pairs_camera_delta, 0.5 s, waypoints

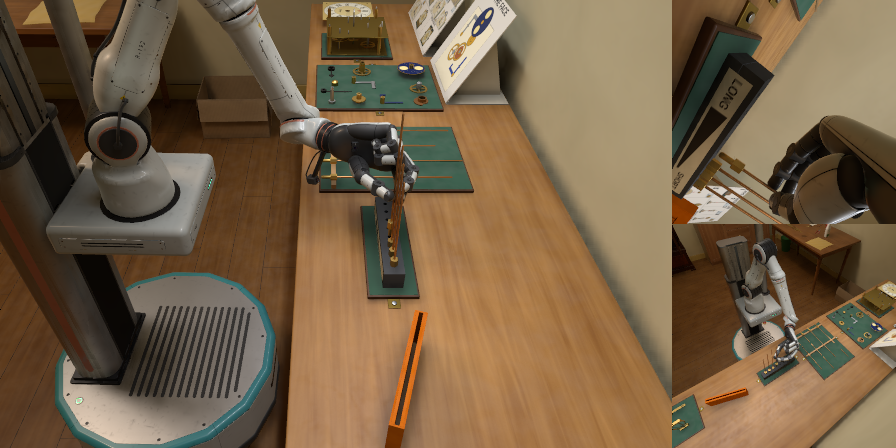R 109 -59 961, 23 63 -74, 97 -15 17, 0, tips 21 55 176, 34 75 178, 9 76 177, -15 61 79, -31 59 72. Base. Camera 743, 1 -74 -67

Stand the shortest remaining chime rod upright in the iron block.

position x=+0 y=+2 z=+1 rotation rx=+0.0 ry=-0.1 rz=+0.1 thumb thumb_x=+2 thumb_y=+12 thumb_z=-4 index index_x=-1 index_y=-6 index_z=-2 middle middle_x=-1 middle_y=-6 middle_z=-3 ring ring_x=+0 ring_y=+0 ring_z=+0 little little_x=+1 little_y=+0 little_z=+1 | base forward=+0 left=+0 turn_left=+0.0
